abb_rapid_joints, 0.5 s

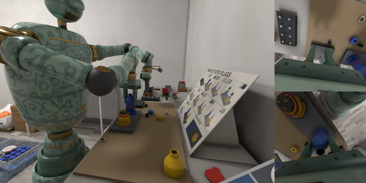R joints 79 1 -77 97 117 -131 -106, 402 62 91, 0 0 -100, -90 44 0, 49. L joints 116 54 -116 112 120 -89 81, 467 269 110, 0 0 -100, 0 -100 0, 30. Torso joints 271. Camera 572 -614 303, -19 96 -22, 98 19 -1
T_ROB_R: MoveAbsJ [78.8,1.1,-77.4,96.7,117.0,-131.0,-105.7], vmax, fine, tool0;
T_ROB_R: g_MoveTo 48.8;
T_ROB_L: MoveAbsJ [116.3,54.4,-116.0,112.2,119.8,-88.9,81.3], vmax, fine, tool0;
T_ROB_L: g_MoveTo 29.5;
Set_torso [271.3];

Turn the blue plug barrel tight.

T_ROB_R: MoveAbsJ [82.2,1.9,-80.9,96.8,116.2,-124.8,-85.3], vmax, fine, tool0;
T_ROB_R: g_MoveTo 38.8;
